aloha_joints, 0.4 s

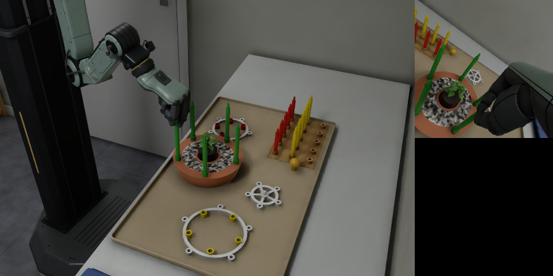R joints 21 -3 135 14 -95 -16, 485 -81 195, 5 1 -100, 100 2 5, 0, tips 20 47 148, 23 67 150, 8 54 76, -14 51 67. Torso joints 691. Base. Camera 1055 -924 907, -39 70 -60, 87 49 0
[0.369, -0.057, 2.363, 0.252, -1.651, -0.282, 0.00, 0.020, 0.047, 0.148, 0.023, 0.067, 0.150, 0.008, 0.054, 0.076, -0.014, 0.051, 0.067, 0.691, 0.000, 0.000, 0.000]

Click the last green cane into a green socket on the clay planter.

[0.366, -0.064, 2.346, 0.248, -1.640, -0.285, 0.00, 0.020, 0.052, 0.147, 0.023, 0.060, 0.148, 0.008, 0.054, 0.078, -0.014, 0.051, 0.069, 0.690, 0.000, 0.000, 0.000]
